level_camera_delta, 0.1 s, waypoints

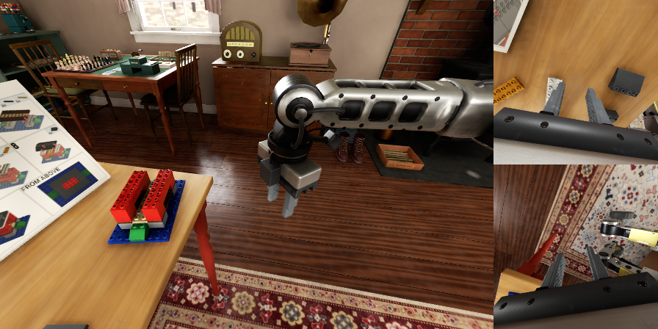R 67 313 276, 0 100 0, 51 0 -86, 38. L -392 337 44, 0 100 1, 100 0 9, 38. Base. Camera 402, 0 62 79, 100 0 0

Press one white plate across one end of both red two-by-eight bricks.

R499500501500500500500 L466518448499504500500 B500500500
